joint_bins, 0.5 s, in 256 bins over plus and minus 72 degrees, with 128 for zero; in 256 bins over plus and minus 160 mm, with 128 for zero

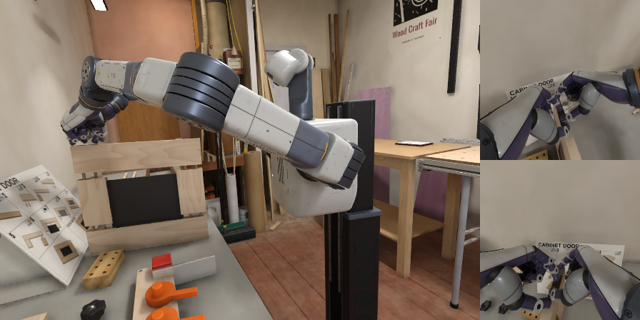R joints 120 27 -101 69 111 -52 56, 690 -38 352, 1 61 -79, 100 -1 0, 26, tips 15 18 124, 15 75 125, 6 43 74, -10 40 66, -21 39 60. L joints 119 22 -97 72 104 -53 66, 663 -29 354, -1 -62 -79, -100 1 1, 17, tips 15 -24 123, 16 -70 124, 7 -43 74, -10 -40 65, -21 -39 59. Torso joints 624. Base. Camera 359 720 386, -15 -97 -18, -98 16 -8

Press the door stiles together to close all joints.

123 129 127 130 125 133 128 67 128 130 128 128 128 128 128 128 128 128 128 128 128 128 128 123 128 127 130 124 133 129 70 128 128 128 127 128 129 128 128 128 128 128 128 128 128 128 128 128 128 128
